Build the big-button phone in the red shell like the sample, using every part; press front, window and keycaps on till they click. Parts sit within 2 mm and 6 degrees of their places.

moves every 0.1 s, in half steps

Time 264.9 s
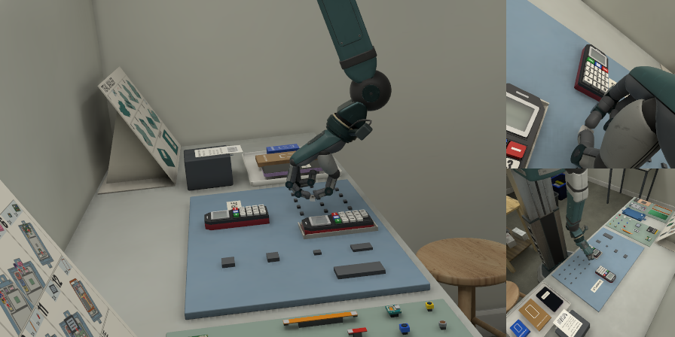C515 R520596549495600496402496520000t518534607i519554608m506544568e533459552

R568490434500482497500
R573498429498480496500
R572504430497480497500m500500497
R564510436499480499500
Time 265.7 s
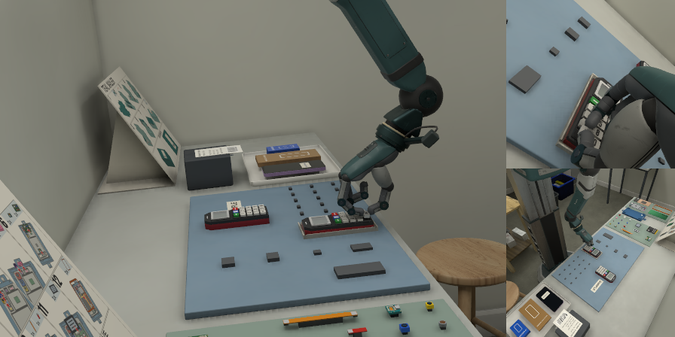C515 R542599528500600494400499498000t518534607i519554608m506544563e534467531

hold
hold
hold
R499504499
R499506499
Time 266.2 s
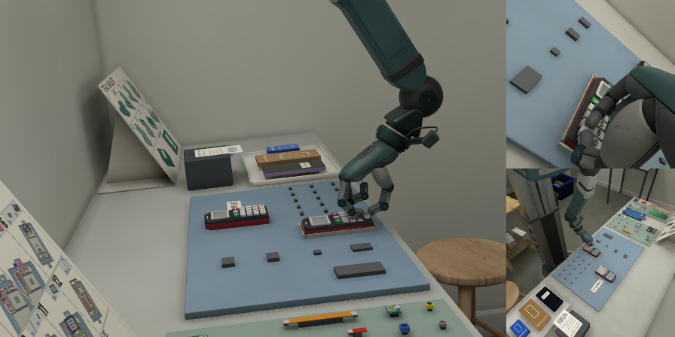C515 R542600527499600494400499498000t518534607i519554608m506544563e534467531

R499504501
hold
R500500500
hold
hold
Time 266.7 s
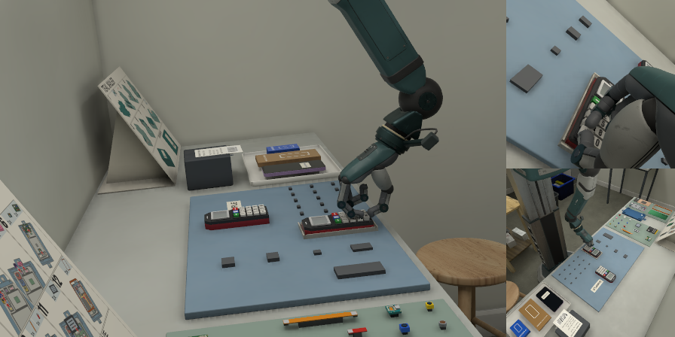C515 R542600527499600494400499498000t518534607i519554608m506544563e534468531

hold
Rt500503498i501497498
Rt499500500i500499500
Rt500498500i500502500
Rt500495502i499505500
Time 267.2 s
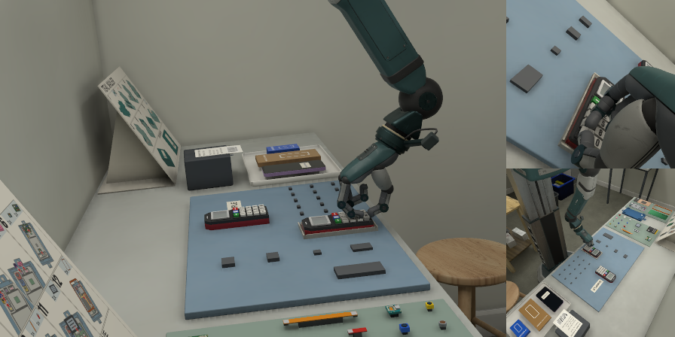C515 R542600527499600494400499498001t518534607i519555609m506544563e534468531

Rt500491501i499512500m500500503
Rt500495500m500500506
Rt499499498i499506499m500499507
Rm500499507
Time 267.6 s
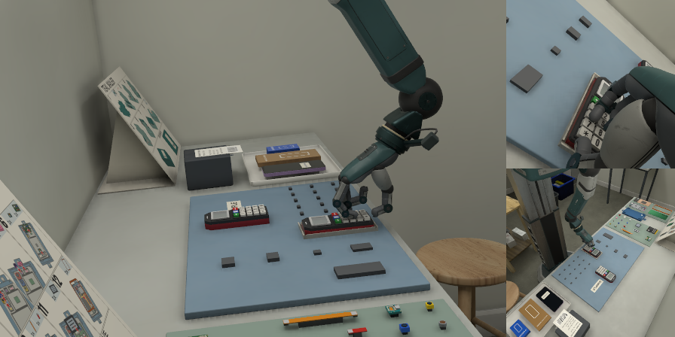C515 R542600527499600494400499498013t518527607i518566608m506544568e534468531

Rt500501499m500500505
R500498500
R500496500m500501502
R500494500m500500501
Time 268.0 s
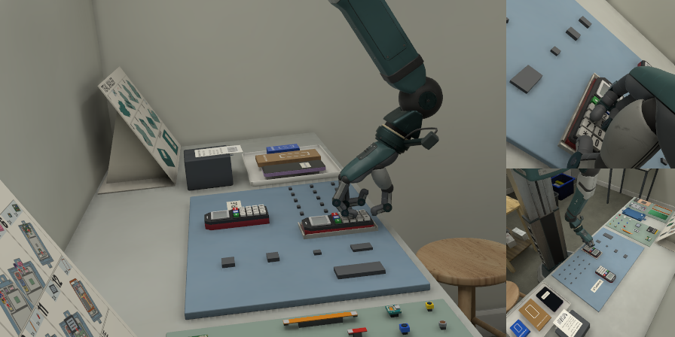C515 R542600527500600494400499498012t517528606i517566608m506544573e534467531

R500492500501498501500
R497492500
R493494499503496506500
R491498498503494511500
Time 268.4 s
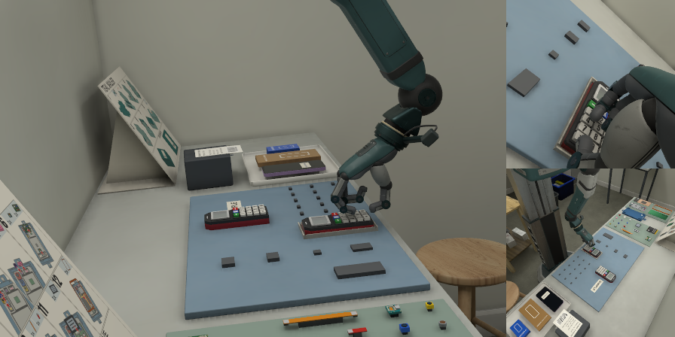C515 R541598527497600495400497495012t518528606i517566608m506543574e534466531

R490500496505492513500
R487500496505492513500
R487502496503492511500
R491506498503494508500
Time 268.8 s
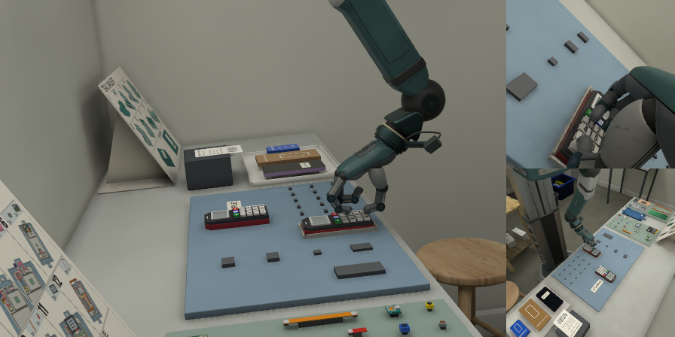C515 R538598527489599498401488489012t518528606i517566608m506543574e535469530

R496514499
R500522500
R501524501
R500530500
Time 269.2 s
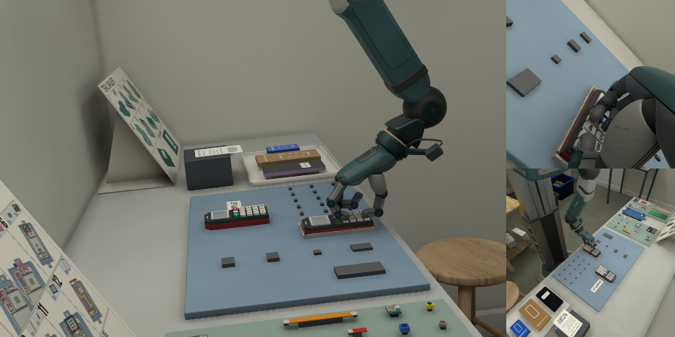C515 R538601527487599498402487488009t517530603i517566608m506543574e535472530

R497530500t500497504
Rt500496506i500500501
Rt501495507
Rt501495508
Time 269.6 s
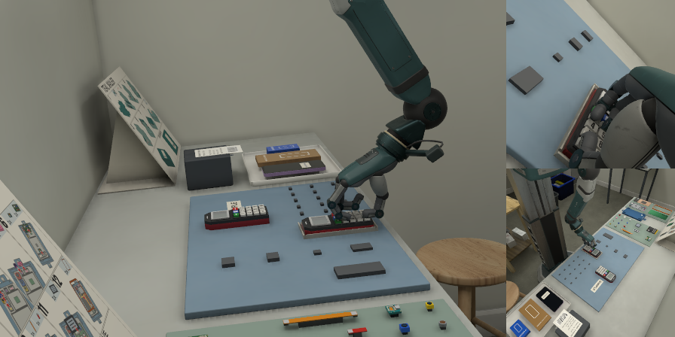C515 R538601527488599498401488488009t517531601i518566606m506543574e536472530

R496526499500500503500t501494509i500499502
hold
Rt501492510
R494522500t500478509i498514501
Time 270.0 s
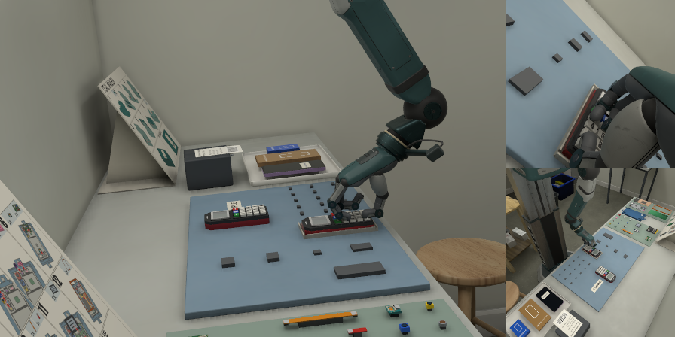C515 R538601526487599498402487488008t517531602i518566608m506543574e536472530

R494512500t497468515i497524510
R497496500i497525509
R504476501t494469510i499509506
R507458507500502500500t496471504i500498501
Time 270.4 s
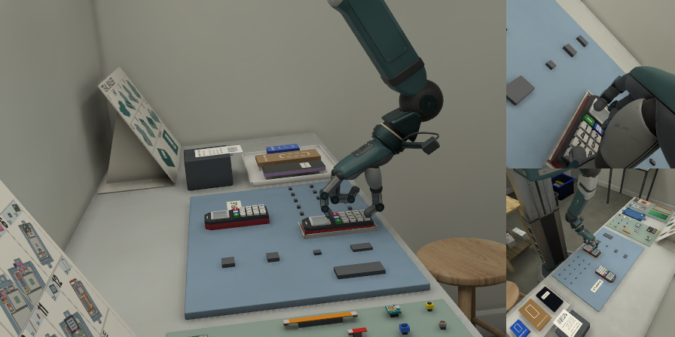C515 R537597526488599499401488488040t515512616i514590617m506543574e534468530

R502440515500506497500t497482500
R496432526501510490500t501505499i501497499
R492442536502512486500t502513499
R493456537502512486500
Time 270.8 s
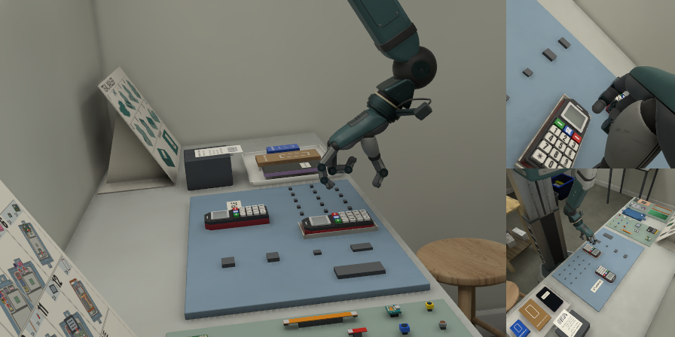C515 R537584532494600500400494495046t513502616i515584616m506543574e532452535

R496470529501510490500t502507499
R497484516500506494500
hold
hold
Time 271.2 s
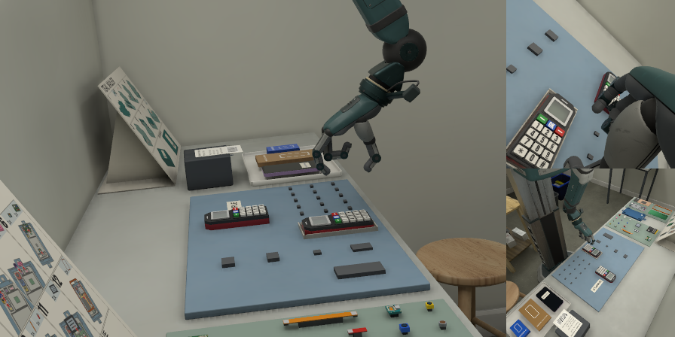C515 R536579536499600500400499499039t515509615i516584616m506543574e532445539

hold
hold
R500500500
hold
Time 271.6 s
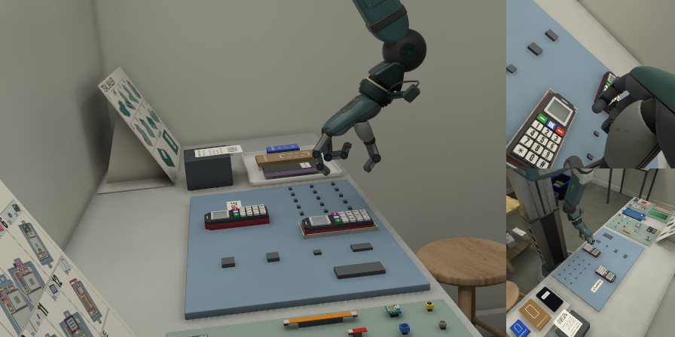C515 R536579536499600500400499499039t515510615i516584616m506543574e532445540

hold
hold
hold
hold
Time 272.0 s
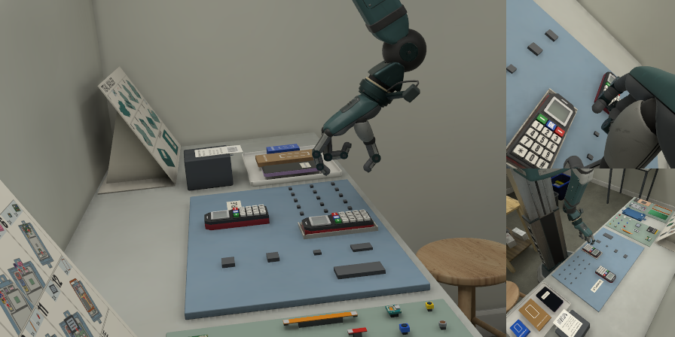C515 R536579536499600500400499499039t515510615i516584616m506543574e532445539

done
